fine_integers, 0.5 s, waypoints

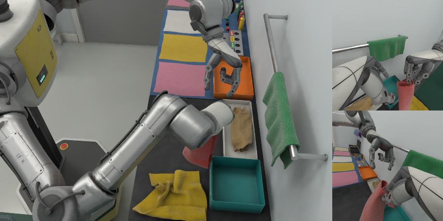R 687 -214 337, -10 37 -92, 77 61 16, 0, tips 17 40 135, 18 56 136, 7 49 68, -11 47 60. L 715 -124 379, -20 -55 -81, -94 35 0, 32, tips 13 -17 134, 16 -84 135, 7 -47 80, -11 -43 71. Base. Camera 608 -766 1036, -5 64 -77, 100 7 0
68726,-21384,33738,-12052,-25867,-4377,0,1662,3953,13532,1780,5615,13582,693,4850,6767,-1069,4669,6031,71461,-12441,37883,14780,-21267,4730,3249,1301,-1687,13440,1613,-8425,13542,693,-4687,7981,-1080,-4345,7142,0,0,0

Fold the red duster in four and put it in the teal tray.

68737,-21476,33728,-9586,-27006,-4379,0,1956,6522,12546,2215,3209,12536,694,4829,6825,-1067,4601,6066,72142,-13634,38378,13806,-21905,4341,3277,1345,-1657,13444,1615,-8443,13544,690,-4625,7947,-1083,-4401,7096,-1,-6,-3
